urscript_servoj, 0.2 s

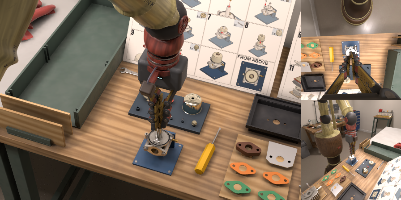R joints 19 14 28 96 0 42 -13, 553 -175 122, 0 -1 -100, 10 100 -1, 4. Torso joints 245. Base. Camera -183 -324 947, 68 16 -71, 25 -97 2
servoj([0.3240, 0.2519, 0.4850, 1.6700, -0.0051, 0.7257, -0.2223])
rq_move(248)
set_torso([0.245])
set_base([0.000, 0.000, 0.0000])

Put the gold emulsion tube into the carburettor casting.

servoj([0.3231, 0.2500, 0.4851, 1.6717, -0.0050, 0.7266, -0.2215])
rq_move(219)
set_base([0.000, 0.000, -0.0001])
